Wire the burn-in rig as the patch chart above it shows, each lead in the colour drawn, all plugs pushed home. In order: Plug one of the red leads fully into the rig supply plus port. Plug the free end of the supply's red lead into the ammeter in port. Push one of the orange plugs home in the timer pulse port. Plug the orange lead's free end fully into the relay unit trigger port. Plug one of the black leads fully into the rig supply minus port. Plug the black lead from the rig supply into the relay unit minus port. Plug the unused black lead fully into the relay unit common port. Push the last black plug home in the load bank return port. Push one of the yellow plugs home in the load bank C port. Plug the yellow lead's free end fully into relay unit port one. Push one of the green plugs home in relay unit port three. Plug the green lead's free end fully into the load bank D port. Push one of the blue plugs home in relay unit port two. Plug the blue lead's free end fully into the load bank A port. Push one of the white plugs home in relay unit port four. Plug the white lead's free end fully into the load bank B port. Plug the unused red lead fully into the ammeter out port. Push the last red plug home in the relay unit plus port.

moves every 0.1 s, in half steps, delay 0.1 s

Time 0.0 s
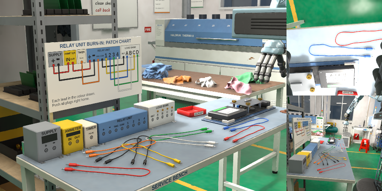C512 R661575709500600500421500439152t500408676i530590678m500590678r470590678e666414639

hold
Ri500503499r500503499
Ri500513494r500513494
Ri500520490r500520490
Ri500527483r500527483
Ri500521485r500521485
Ri500514489r500514489
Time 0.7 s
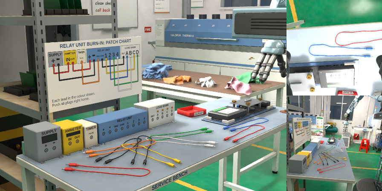C512 R661575709500600500421500439152t500407676i530614665m500590678r470614665e666414639

Ri500507494r500507494
hold
hold
R500500500504500506500t500504500m500497500
R500498500509500515500t500507500m500493500
R503498497514502524500t500510500m500490500e582504468
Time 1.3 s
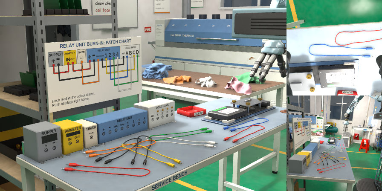C512 R661575709499600501421500439152t500408676i530624657m500589678r470624657e667414639

R503498499519502532500t500510499m500490499e602510457
R501498498520502535500t500509499m500490499e613520451
R500498500518502530500t500508500m500490500
R500496500513502521500t500507500m500490500
R500498500t500506500m500489500
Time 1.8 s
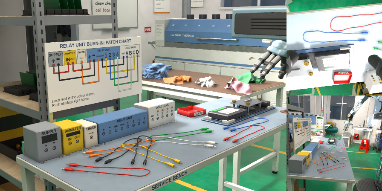C512 R660575709477596514421490439127t500423676i530624657m500573678r470624657e688417630

Rt500507500m500489500
R500500500501500503500t500507500m500489500
R500500500t500508499m500489500
Rt500509500m500489500
Rt500509499m500489497
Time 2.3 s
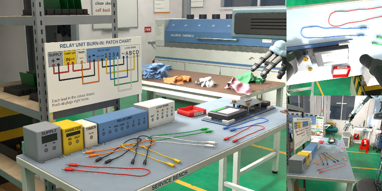C512 R660574709472594517421488439100t500433676i530624657m500556678r470624657e695419627

Rt500509500m500488492 B509500500
Rt500509500m500489488 B524500500
Rt500509500m500490485 B539500500
Rt500509499m500490490 B547500500
Rt500510495m500490495 B546500500
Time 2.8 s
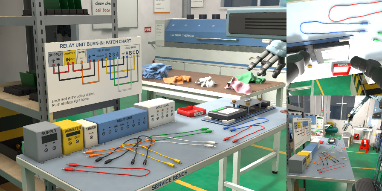C512 R656574716472594518421488439069t500445676i530624657m500537665r470624657e690419633

Rt500511490m500490499 B536500500
Rt500511486m500494500 B520500500
Rt500510487m500495500
Rt500510491m500496500
Rt500508496
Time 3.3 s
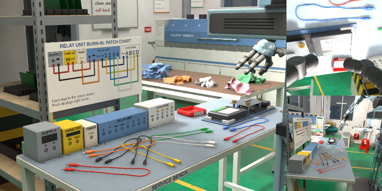C512 R646575728472594517421488439039t500462662i530624657m500525660r470624657e680419645

Rt500507499
Rt500505501
Rt500506501
Rt500502499i500499501m500496498r500499501
Rt500500499i500501500m500499500r500501500
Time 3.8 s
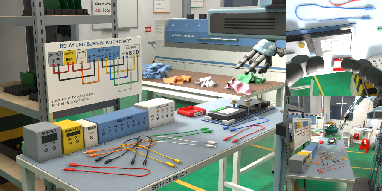C512 R646574728472594517421488439026t500472658i530624657m500522660r470624657e681419645

Rt500503500
Rt500503500i500498502m500497499r500498502
R495496496i500499501m500501500r500499501
R481486489t500501500
R456484476500498500500
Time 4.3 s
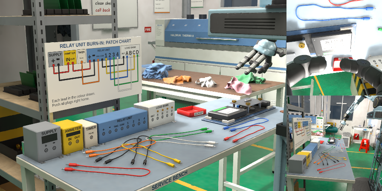C512 R646574727472594517421488440020t500476658i530624658m500519659r470624658e681419645

R421496456500494500500i500501499r500501499
R397512442500488500500
R386522437500486500500
R387528435500484500500
R387530435500480500500
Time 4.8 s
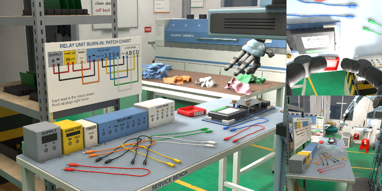C512 R627575717471594516425488434022t500476658i530623658m500521660r470624658e672413647

R387528435500478500500
R386528437498478499500
R386528437498478499500
R388530438500476500500
R388530436499476502500
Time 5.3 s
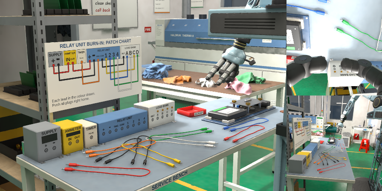C512 R598582701469594510438488422022t500476658i530623658m500521660r470623658e655414656

R388530436499476502500
R387528435500476500500
R387528435500476500500
R387528435498476499500
R388530436500476500500
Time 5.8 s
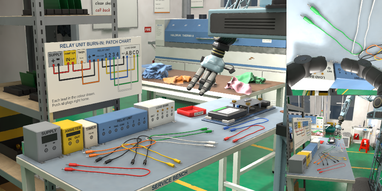C512 R569590684467594503456488411022t500476658i530623658m500521660r470623658e632417664

R388530436500478500500
R387530435500480500500
R387528435500480500500
R388530437500482500500
R391528439500486500500
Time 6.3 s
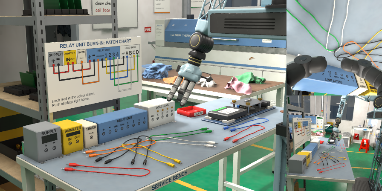C512 R541597668467594497474488404022t500476658i530623658m500521660r470623658e602423667

R395526441500488500500e387524483
R410522447500492500500e403522482
R439516465e432514485
R469508480e463508490
R490502493e488504497
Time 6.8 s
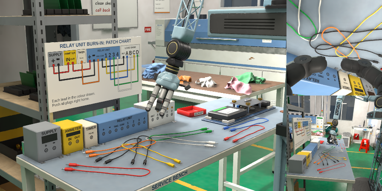C512 R517604654468594494483487402022t500476658i530623658m500521660r470623658e576429664

Re498502499
hold
hold
R485492489
R464484473
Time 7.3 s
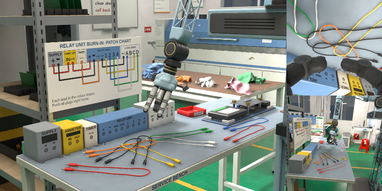C512 R516604654467594494483487402022t500476658i530623658m500521660r470623658e574429663

R429494449
R402512431e395512456
R387526420498500499500
R386530421
R389532420497500501500
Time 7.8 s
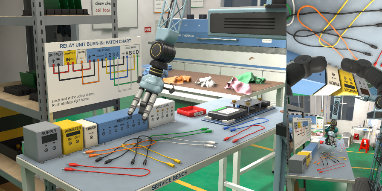C512 R497605641467594493483487402022t500476658i530623658m500521660r470623658e555430655

R389532420497498501500
R389534420496498500500
R388534422496500500500
R389534420497500503500
R389534420497500503500
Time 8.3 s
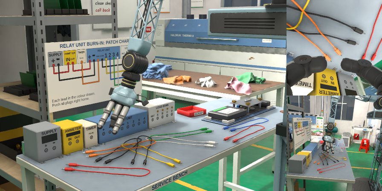C512 R469613621468594490483483403022t500476658i530623658m500521660r470623658e529440639

R390532421
R390532423497500501500
R393532425
R402530431
R429522449
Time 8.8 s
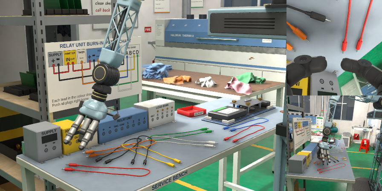C512 R441622601467593487483481403022t500476658i530623658m500521660r470623658e510452619

R455512469
R483504488
hold
hold
hold
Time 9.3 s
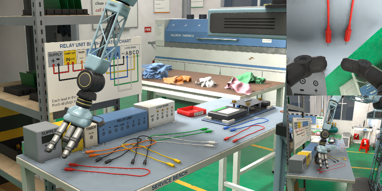C512 R430625593467593487483481403022t500476658i530623658m500521660r470623658e504458610

R509516500
R521534496
R529554493
R529560493
R521556496
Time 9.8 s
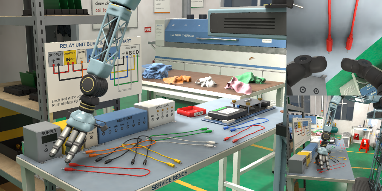C512 R433631593467593487483481403022t500476658i530623658m500521660r470623658e504462611

R512546497
R504532500
R502520501
R503514499
Rt500498502
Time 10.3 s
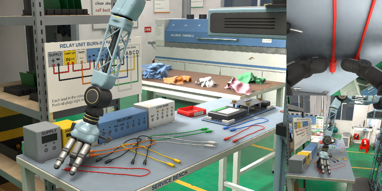C512 R436641593466593488483481403020t500478656i530623658m500521660r470623658e504471611

Rt500497503
Rt500497504
hold
R502508496t500496504
R502500496t500495505
R503498497t500495505
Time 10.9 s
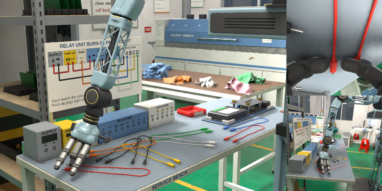C512 R436641593467594489483482403019t500478656i530623658m500521660r470623658e503470610

hold
R504502500
R504506500t500496503
hold
hold
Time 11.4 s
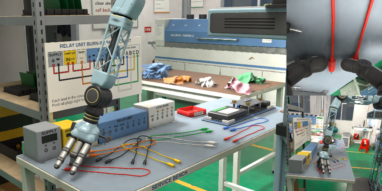C512 R436640592466593488483481403021t500476658i530623658m500521660r470623658e504470611

Rt500503500m500497500
Rt500505500m500495501
Rm500495500
Rt500504500m500495500
R501504498m500495500
Rt500502500m500495500
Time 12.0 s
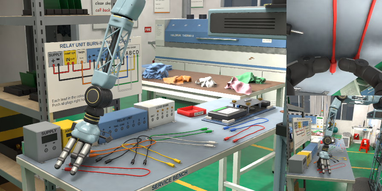C512 R436640592466593488483481403011t500481658i530623658m500516660r470623658e504470612

Rt500503501m500495500
Rt500503501m500495500
Rt500500499i500501499m500496497r500501499
Rt500501498i500499501m500495496r500499501
Ri500498502r500498502
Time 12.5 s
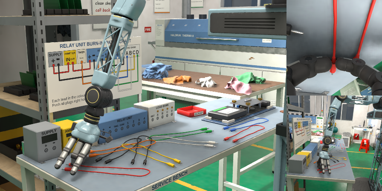C512 R436640592466593487483481403005t500484658i530623658m500512661r470623658e504470612

R501500498i500498502r500498502
R500496500i500497502m500495498r500497502
R500488500t500504499i500497502m500494497r500497502
R502478501496500500500i500497502m500493497r500497502
R502466501488500501500t500505498i500498501m500492497r500498501
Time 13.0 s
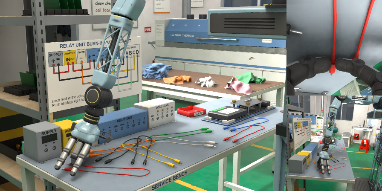C512 R436640592467593487483481403005t500483657i530616664m500511660r470616664e504470612

R501462503486500502500t500506497i500498501m500491496r500498501
R499462502486500502500i500499501r500499501
R500472500488500501500i500501500r500501500
R498482499t500507496i500501499m500490494r500501499
R500492500m500491495
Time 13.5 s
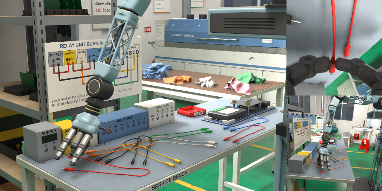C512 R436631592465591479484472405005t500483658i530609670m500511660r470609670e511466623

Rt500506497i500497502m500492496r500497502
Ri500495503r500495503
hold
hold
R495488498499504502500i500498501r500498501
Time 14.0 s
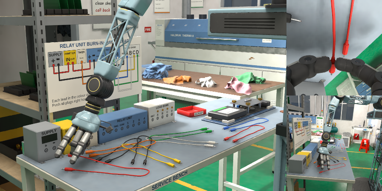C512 R436631592465591478484471406005t500483658i530604672m500511660r470604672e512466624

R487478494499512502500
R466474487497530501500i500498501r500498501
R445480480496550500500t500506496i500498501m500491495r500498501
R432494485495560502500t500508496i500498501m500489494r500498501
R435506498497560503500t500509495i500498501m500487493r500498501
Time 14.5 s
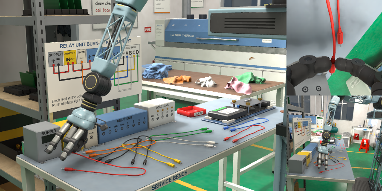C512 R430626590460590483466468412005t500483658i530602674m500511660r470602674e508462618

R451516513497548503500t500510494i500498501m500485491r500498501
R465518520499534502500t500511493i500498501m500483490r500498501
R481516518502518501500t500512493m500482489
R490510509i500498501r500498500
Rt500511493m500484490r500498501
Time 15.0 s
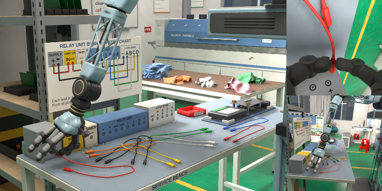C512 R418629593455589496437465431004t500483658i530599675m500511661r470599675e501465604

R499500502t500507495i500498501m500489494r500497501
Rt500506496m500492495r500496502
Rr500497501
hold
hold
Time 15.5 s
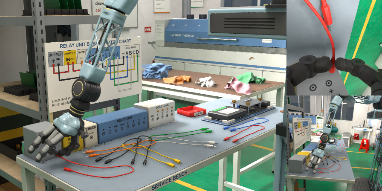C512 R418630593455589497437466430004t500483658i530597676m500511660r470594677e500465603

R495500507
R490502513498502499500
R484502521
R484502521498502499500
R487500519
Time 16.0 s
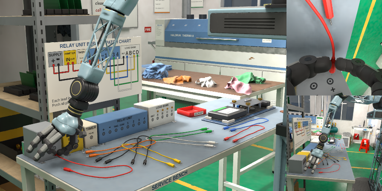C512 R415630596456590497436466431005t500483658i530597676m500511660r470594677e500466604

R493502510
hold
hold
hold
R496498505
R489496510
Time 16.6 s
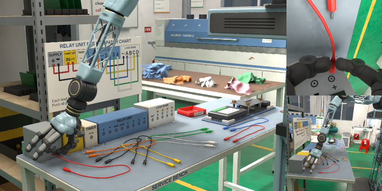C512 R414631598456590497436465432005t500483658i530597676m500511660r470594677e501468604

R488498512
R489500510
R491502511
R489502510
R492502508
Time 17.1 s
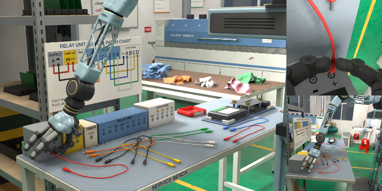C512 R411630601456590497436465432005t500483658i530597676m500511660r470594677e500469604

R490498509500498500500m500491496
R491494511t500508495m500489494
R491494511t500509495m500487493
R492494508t500510494m500485491
Rt500511493m500483490
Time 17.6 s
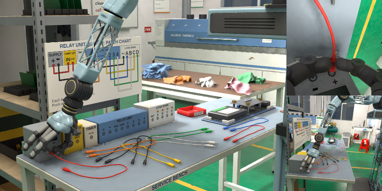C512 R410631602456590496436466431004t500484658i530597676m500511661r470594677e500470604

Rt500512493m500482489
hold
hold
Rm500481488
hold
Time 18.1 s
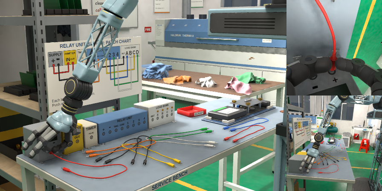C512 R409630603456590496436466431004t500484657i530597676m500511661r470594677e500470604

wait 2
R501498498
R504498495
R508500491
R512500488
R509498489t500510494m500483489
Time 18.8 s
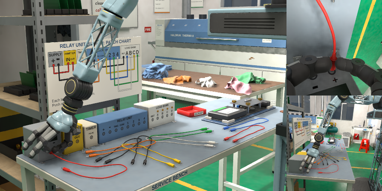C512 R410630602456590496436466431004t500484658i530597676m500511662r470594677e500470604

R506498496t500506496i500499500m500488493r500499500
Rt500505497m500491494
Ri500499500
R501500498i500498500r500501500
hold
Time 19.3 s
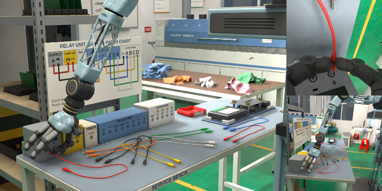C512 R411630601456590496436466431004t500484658i530596676m500511661r470593677e501469604

hold
R510492491503498499500
R525484483506494496500
R557482475513488490500
R584490478520482485500
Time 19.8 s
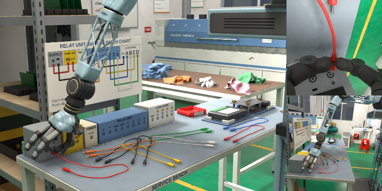C512 R413629599457590497437467429004t500484658i530594676m500511661r470594677e500466602

R593512488522480484500t500506496m500489493
R581532501522482486500t500507496m500487492
R551550503514488489500t500508495m500485491
R519550502508494492500t500509494m500483489
R504542502t500509495m500485490
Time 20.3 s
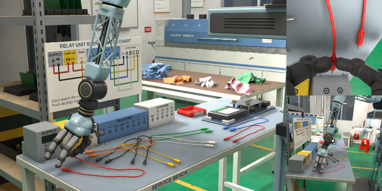C512 R432633597466594506446486417004t500484658i530594676m500511661r470594677e495460589

R500530500t500507496i500500501m500487492
R502516501t500505497i500499501m500491494r500499500
R503510499t500504498i500499501m500493496
Rt500501499i500498501m500497498r500501500
Rt500499500i500498500m500501500r500501500
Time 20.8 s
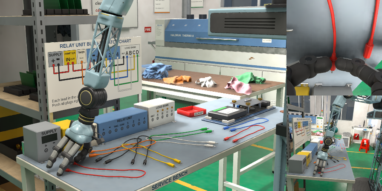C512 R433639597468594506446487417004t500484658i530598675m500511661r470593677e495466588

hold
Rt500499500i500497501m500502500
R501504498t500498500m500502500
Rt500496500i500498501m500504500r500502499
Rt500493500i500508496m500508500r500511494
